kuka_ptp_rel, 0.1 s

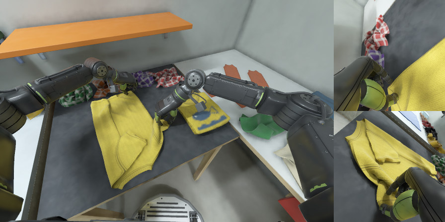R joints 79 27 -83 94 107 -63 -46, 424 15 24, -1 3 -100, -27 96 3, 9, tips 15 29 125, 15 64 126, 6 44 75, -10 40 66, -22 39 60. L joints 82 44 -85 78 86 -47 -25, 626 207 22, 21 13 -97, -59 81 -2, 11, tips 15 -28 124, 15 -65 125, 6 -44 74, -10 -40 66, -22 -39 59. Torso joints 326. Base. Camera 101 2 471, 66 1 -75, 2 -100 0

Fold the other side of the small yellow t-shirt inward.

R: PTP_REL {A1 0.67, A2 0.00, A3 -1.40, A4 -0.09, A5 0.72, A6 1.07, A7 -0.41}
R: GRIP(9.6)
L: PTP_REL {A1 -0.20, A2 -0.04, A3 -0.05, A4 -0.08, A5 -0.07, A6 0.21, A7 -0.04}
L: GRIP(11.7)
